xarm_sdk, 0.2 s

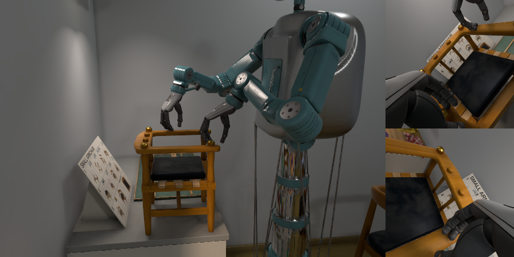R 466 -141 1106, -19 -10 -98, 85 49 -21, 28, tips 15 25 124, 24 68 126, 6 69 125. L 327 97 1105, 0 0 -100, -98 19 0, 30, tips 15 -25 124, 24 -67 125, 7 -74 126. Base. Camera 494 1166 1387, -8 -97 -22, -100 8 -1
right.set_servo_cartesian([465.6, -140.6, 1106.0, -167.8, -0.7, 119.8])
right.set_gripper_position(249)
right.move_thumb(15.1, 25.2, 124.5)
right.move_index(23.6, 68.1, 126.0)
right.move_middle(6.2, 68.7, 125.1)
left.set_servo_cartesian([326.8, 97.1, 1104.5, -180.0, 0.0, -100.8])
left.set_gripper_position(268)
left.move_thumb(15.0, -25.3, 124.4)
left.move_index(23.9, -67.4, 125.1)
left.move_middle(6.7, -73.7, 126.2)
base.move(0.0, 0.0, 0.0)

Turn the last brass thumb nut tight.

right.set_servo_cartesian([462.4, -143.1, 1090.1, -165.8, -0.5, 119.7])
right.set_gripper_position(336)
right.move_thumb(15.2, 25.3, 124.5)
right.move_index(26.4, 86.7, 127.8)
right.move_middle(6.2, 69.1, 125.4)
left.set_servo_cartesian([357.3, 104.2, 1103.5, -180.3, 0.1, -100.9])
left.set_gripper_position(239)
left.move_thumb(15.2, -25.2, 124.5)
left.move_index(24.0, -67.6, 125.4)
left.move_middle(6.7, -65.8, 125.2)
base.move(-0.1, 0.0, 0.0)
